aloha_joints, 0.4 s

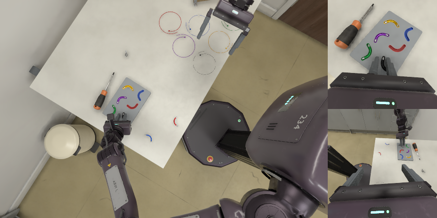R joints 62 69 -59 120 -66 30 -140, 390 -115 320, -12 73 -67, 97 23 9, 110. L joints 67 58 -112 77 -17 15 -119, 539 300 25, 35 -45 -82, -78 -62 0, 20. Torso joints 832. Camera 353 214 940, 6 -7 -100, -78 -62 0
[1.174, 1.015, -1.953, 1.340, -0.299, 0.259, -2.069, 0.18, 1.075, 1.203, -1.024, 2.094, -1.147, 0.515, -2.440, 1.00, 0.832]

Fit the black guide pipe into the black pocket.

[1.215, 1.050, -1.972, 1.391, -0.314, 0.247, -2.065, 0.18, 1.074, 1.204, -1.024, 2.095, -1.145, 0.514, -2.441, 1.00, 0.832]
